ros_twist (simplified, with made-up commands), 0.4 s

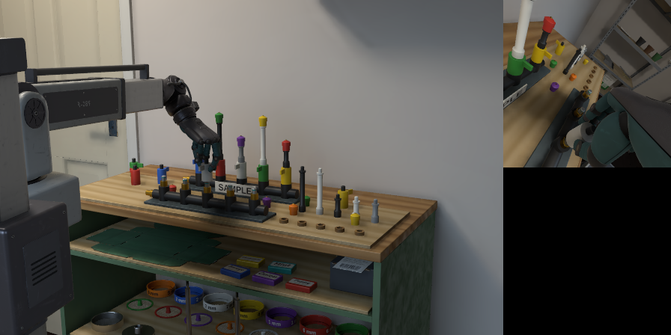R 687 -144 974, 1 1 -100, -24 -97 -1, 21, tips 15 27 122, 24 62 123, 6 64 123, -8 29 64, -17 31 56. Base. Camera -946 -863 1384, 92 33 -23, 34 -94 -1

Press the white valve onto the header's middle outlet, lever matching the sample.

twist: {linear: {x: 0.005, y: 0.002, z: -0.005}, angular: {x: 0.00, y: 0.04, z: 0.00}}
gripper: {position: 0.007}
thumb: {thumb_x: 0.000, thumb_y: 0.000, thumb_z: 0.000}
index: {index_x: 0.000, index_y: 0.000, index_z: 0.000}
middle: {middle_x: 0.000, middle_y: 0.000, middle_z: 0.000}
ring: {ring_x: 0.000, ring_y: 0.000, ring_z: 0.000}
little: {little_x: 0.000, little_y: 0.000, little_z: 0.000}
cmd_vel: {linear: {x: 0.000, y: 0.000}, angular: {z: 0.000}}
